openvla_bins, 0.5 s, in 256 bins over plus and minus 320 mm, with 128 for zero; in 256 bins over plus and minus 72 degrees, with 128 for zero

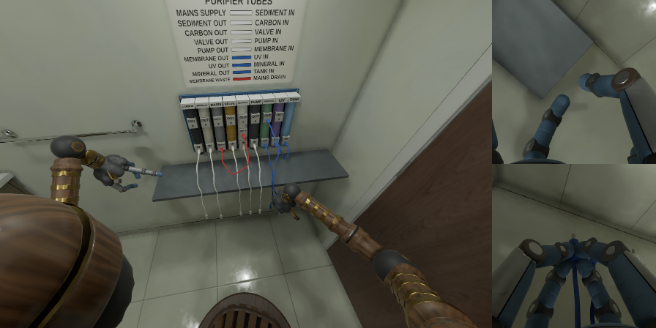R 210 268 1024, -3 49 87, -96 -27 12, 8, tips 0 -13 179, 13 0 179, 0 15 180, -15 0 180. L -533 80 790, 21 48 85, 7 86 -50, 24, tips 0 22 179, 146 0 158, 0 -22 179, -146 0 157. Base. Head 15 44. Camera 1586, 0 -72 -70

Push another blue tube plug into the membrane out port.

135 110 89 137 121 67 0 128 128 128 128 128 128 128 128 128 128 128 128 128 128 128 128 128 128 32 128 128 128 128 128 128 128 128 128 128 128 128 128 128 128 128 128
